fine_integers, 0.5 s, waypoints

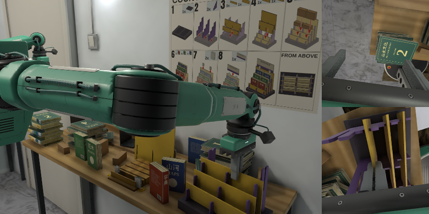R 500 -627 914, 1 1 -100, -100 8 0, 2. L 441 491 1096, 1 0 -100, 0 -100 0, 110. Base. Camera -147 -945 1283, 70 67 -24, 69 -73 -1
49955,-62716,91383,-21249,23000,49,227,44145,49118,109575,31396,5,163,11000,0,0,0

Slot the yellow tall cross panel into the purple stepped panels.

49909,-62752,91237,-21254,23005,58,1527,44222,49012,109613,31408,5,150,11000,16,-9,1
